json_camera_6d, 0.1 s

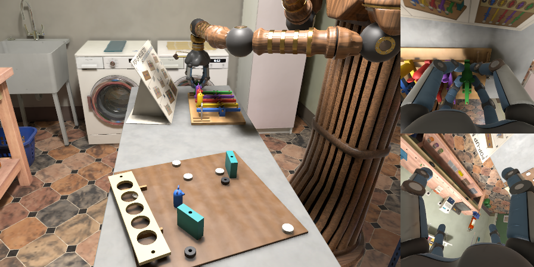R -201 -598 1125, -57 79 22, 26 42 -87, 195, tips 0 -110 179, 109 0 179, 0 109 179, -109 0 179. L -16 -252 1608, -3 89 46, -77 -32 56, 26, tips 0 23 177, 23 0 177, 0 -23 177, -23 -1 176. Base. Camera 611, 3 -89 -46
{"right": {"position": [-0.201, -0.598, 1.125], "rotation": [0.783, 0.435, 0.446, 0.258, 0.425, -0.868], "gripper": 0.195, "thumb": [0.000, -0.110, 0.179], "index": [0.109, 0.000, 0.179], "middle": [0.000, 0.109, 0.179], "ring": [-0.109, 0.000, 0.179]}, "left": {"position": [-0.016, -0.252, 1.608], "rotation": [-0.640, 0.341, -0.689, -0.768, -0.317, 0.556], "gripper": 0.026, "thumb": [0.000, 0.023, 0.177], "index": [0.023, 0.000, 0.177], "middle": [0.000, -0.023, 0.177], "ring": [-0.023, -0.001, 0.176]}, "base": [0.000, 0.000, 0.000]}

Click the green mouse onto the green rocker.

{"right": {"position": [-0.201, -0.598, 1.126], "rotation": [0.782, 0.434, 0.446, 0.258, 0.426, -0.867], "gripper": 0.195, "thumb": [0.000, -0.110, 0.179], "index": [0.109, 0.000, 0.179], "middle": [0.000, 0.109, 0.179], "ring": [-0.109, 0.000, 0.179]}, "left": {"position": [-0.016, -0.255, 1.607], "rotation": [-0.640, 0.341, -0.689, -0.768, -0.318, 0.556], "gripper": 0.030, "thumb": [0.000, 0.024, 0.177], "index": [0.025, 0.000, 0.176], "middle": [0.000, -0.026, 0.177], "ring": [-0.025, 0.000, 0.176]}, "base": [0.000, 0.000, 0.000]}
